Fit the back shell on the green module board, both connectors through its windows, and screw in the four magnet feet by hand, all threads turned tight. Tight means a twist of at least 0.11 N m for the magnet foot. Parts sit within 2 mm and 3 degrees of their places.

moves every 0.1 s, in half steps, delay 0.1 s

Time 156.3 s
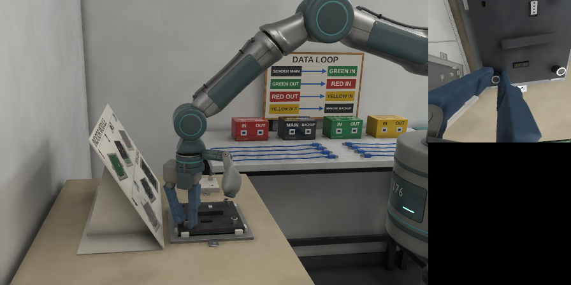C516 R487620488501600500596499471014e561496499

R503504497501526501500
R503504497499534501500
R503504497499538501500
R503504497501538501500
R503504497501538501500
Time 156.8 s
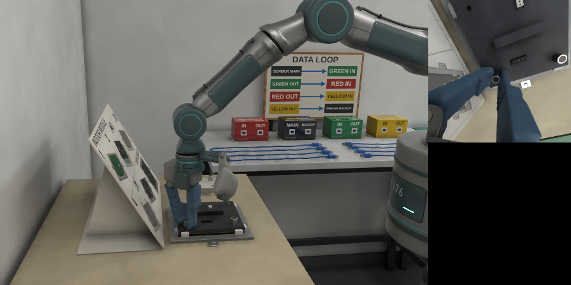C516 R486620488501600500587499450014e561496498

R501504499500536500500
R501504499501536501500
R501504499501530501500
R501504499501524501500
R501504499501518501500
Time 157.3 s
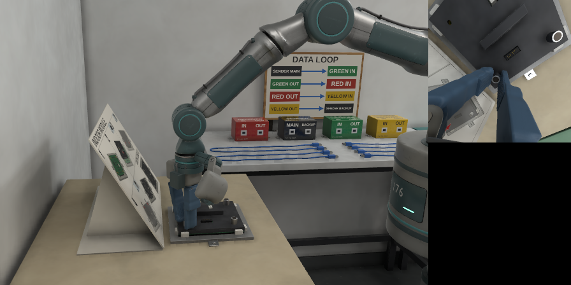C516 R486620487501600500567499426014e561497498

R501504499501514501500
R503504500501510501500
R503504500501508501500
hold
hold
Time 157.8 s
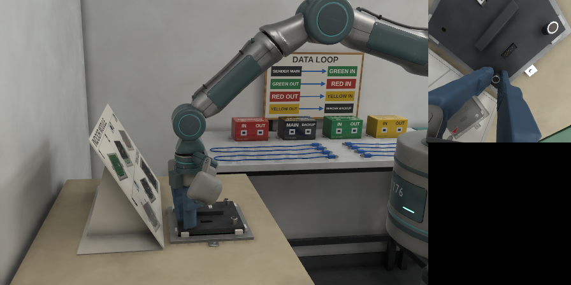C516 R486620487501600500558499419014e561497498

R503500500501502501510
hold
R503498500
hold
hold
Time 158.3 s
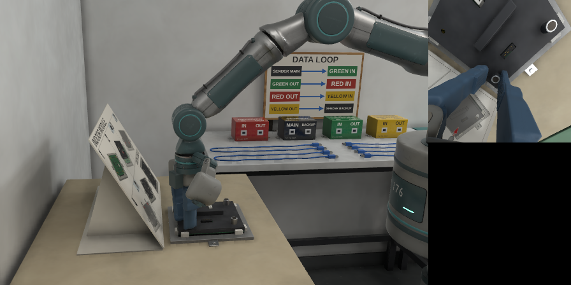C516 R486620487500600500557500418024e561496498

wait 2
R504490498
R506478497
R504454501
R503438511500502500500
R509446546500512500500
